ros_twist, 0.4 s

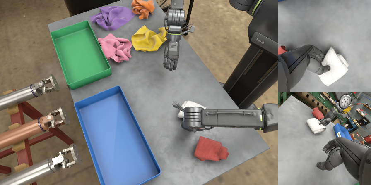R 358 -300 922, 0 0 -100, 79 62 0, 40, tips 13 13 104, 17 66 105, 4 66 106, -10 66 102, -23 68 92. L 482 -90 862, -79 -22 -58, -56 -16 82, 18, tips 13 -26 104, 18 -56 106, 3 -58 105, -10 -55 102, -24 -57 92. Base. Camera 853 2 1679, -32 -36 -88, -70 71 -3

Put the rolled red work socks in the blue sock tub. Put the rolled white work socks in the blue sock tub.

right_twist: {linear: {x: 0.000, y: 0.000, z: 0.000}, angular: {x: 0.00, y: 0.00, z: 0.00}}
right_gripper: {position: 0.040}
right_thumb: {thumb_x: 0.000, thumb_y: 0.000, thumb_z: 0.000}
right_index: {index_x: 0.000, index_y: 0.000, index_z: 0.000}
right_middle: {middle_x: 0.000, middle_y: 0.000, middle_z: 0.000}
right_ring: {ring_x: 0.000, ring_y: 0.000, ring_z: 0.000}
right_little: {little_x: 0.000, little_y: 0.000, little_z: 0.000}
left_twist: {linear: {x: 0.023, y: 0.007, z: 0.010}, angular: {x: 0.06, y: -0.22, z: 0.00}}
left_gripper: {position: 0.033}
left_thumb: {thumb_x: 0.000, thumb_y: 0.008, thumb_z: 0.000}
left_index: {index_x: 0.000, index_y: -0.005, index_z: 0.000}
left_middle: {middle_x: 0.000, middle_y: 0.000, middle_z: 0.000}
left_ring: {ring_x: 0.000, ring_y: -0.008, ring_z: 0.001}
left_little: {little_x: 0.002, little_y: -0.006, little_z: 0.000}
cmd_vel: {linear: {x: 0.000, y: 0.000}, angular: {z: 0.000}}
